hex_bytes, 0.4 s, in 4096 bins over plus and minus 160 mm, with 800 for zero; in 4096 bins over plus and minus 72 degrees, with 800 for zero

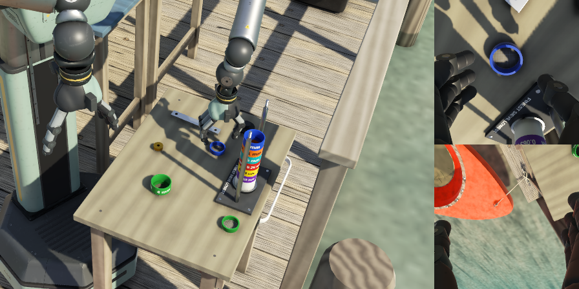R -185 901 929, 0 100 0, 72 0 69, 126, tips 0 -75 145, 23 74 147, 0 74 147, -23 74 147. L 153 1266 1342, 0 100 0, 99 0 14, 71, tips 0 45 145, 23 -43 146, 0 -43 147, -23 -43 146. Base. Camera 1334, 8 70 71, 99 -11 0

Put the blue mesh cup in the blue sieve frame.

7FF7FC80180080080000080080080080080080080080080080080080082C80A84C7F6806802709800800800800800800800800800800800800800800800
